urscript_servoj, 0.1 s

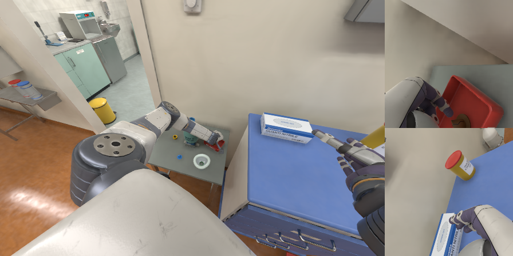R joints 96 43 -93 143 -156 86 11, 499 -47 1275, 64 75 -19, 68 -66 -33, 96, tips 15 -12 123, 21 106 124, 4 106 125, -13 107 122, -28 104 102. L joints 57 39 -106 63 16 -33 69, 615 354 754, 6 34 -94, -99 16 0, 13, tips 15 -27 124, 16 -67 125, 6 -43 69, -10 -41 61, -21 -40 55. Torso joints 820. Base. Head 46 48. Camera 105 57 1530, 46 49 -74, 72 -69 0
servoj([1.6722, 0.7456, -1.6212, 2.4872, -2.7287, 1.5096, 0.1884]) # right
rq_move(0) # right
set_thumb([0.015, -0.012, 0.123]) # right
set_index([0.021, 0.106, 0.124]) # right
set_middle([0.004, 0.106, 0.125]) # right
set_ring([-0.013, 0.107, 0.122]) # right
set_little([-0.028, 0.104, 0.102]) # right
servoj([1.0001, 0.6809, -1.8577, 1.1073, 0.2707, -0.5720, 1.1996]) # left
rq_move(221) # left
set_thumb([0.015, -0.027, 0.124]) # left
set_index([0.016, -0.067, 0.125]) # left
set_middle([0.006, -0.043, 0.069]) # left
set_ring([-0.010, -0.041, 0.061]) # left
set_little([-0.021, -0.040, 0.055]) # left
set_torso([0.820])
set_base([0.000, 0.000, 0.0000])
set_head([0.8097, 0.8318])

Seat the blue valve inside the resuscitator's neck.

servoj([1.6708, 0.7454, -1.6226, 2.4884, -2.7317, 1.5107, 0.1896]) # right
servoj([1.0623, 0.7471, -1.8833, 1.2396, 0.2970, -0.6259, 1.1818]) # left
rq_move(179) # left
set_thumb([0.015, -0.016, 0.124]) # left
set_index([0.015, -0.077, 0.125]) # left
set_middle([0.006, -0.042, 0.072]) # left
set_ring([-0.010, -0.040, 0.064]) # left
set_little([-0.021, -0.040, 0.057]) # left
set_torso([0.821])
set_base([0.000, 0.000, 0.0002])
set_head([0.8074, 0.8299])
